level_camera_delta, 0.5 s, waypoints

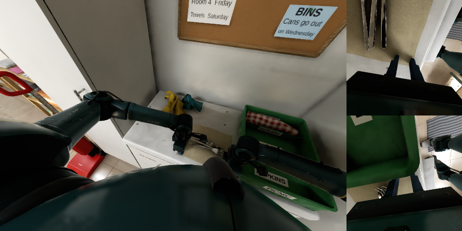R 240 565 176, 2 100 1, -41 2 -91, 31. L 43 565 267, 1 100 -1, -40 -1 -92, 29. Base. Camera 581, 0 75 66, 100 0 0

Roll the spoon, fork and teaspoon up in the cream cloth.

R500506500500500501500 L499506500500500500500 B500500500
